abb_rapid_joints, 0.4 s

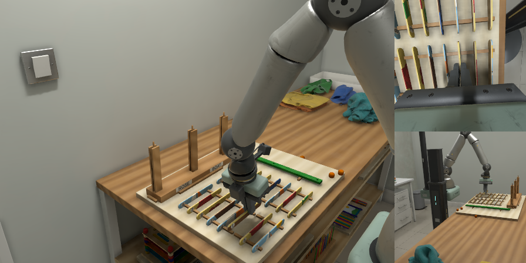R joints 56 26 -21 130 -14 30 -64, 79 -367 61, -28 0 -96, -2 100 0, 3. Torso joints 487. Base. Camera 667 26 593, -65 -64 -40, -70 72 -2
MoveAbsJ [56.4,26.2,-20.5,130.2,-13.8,29.8,-64.0], vmax, fine, tool0;
g_MoveTo 2.8;
Set_torso [486.7];
Set_base [0.0,0.0,0.0];

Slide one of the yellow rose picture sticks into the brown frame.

MoveAbsJ [58.5,20.4,-20.3,120.5,-12.8,44.2,-69.4], vmax, fine, tool0;
g_MoveTo 0.4;
Set_base [-0.1,0.0,0.0];
